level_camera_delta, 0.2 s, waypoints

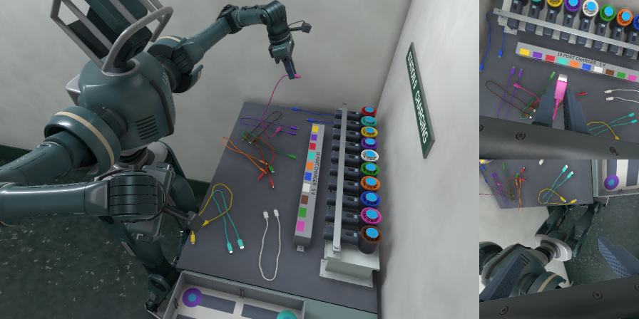R -157 542 440, -4 81 59, -21 57 -79, 110. L 170 616 1053, 36 93 -8, -23 1 -97, 14. Base. Camera 1012, -1 69 72, 100 1 0

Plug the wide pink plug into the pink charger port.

R500500500 L493542449499501503486
